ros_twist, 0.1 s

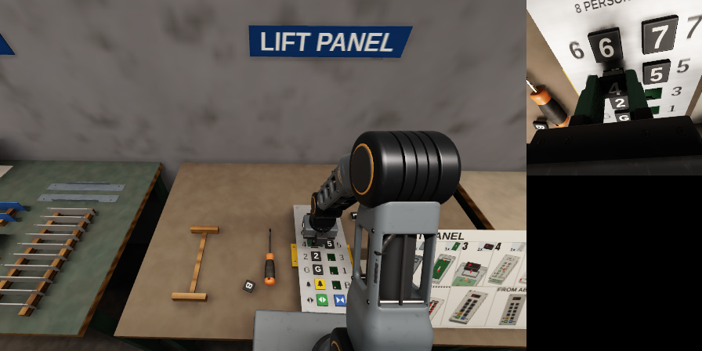R 405 15 68, 0 0 -100, 1 -100 0, 29. Base. Camera 21 170 758, 70 3 -72, 4 -100 0

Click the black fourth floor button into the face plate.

twist: {linear: {x: 0.002, y: 0.002, z: -0.041}, angular: {x: 0.00, y: 0.02, z: -0.02}}
gripper: {position: 0.000}
cmd_vel: {linear: {x: 0.000, y: 0.000}, angular: {z: 0.00}}
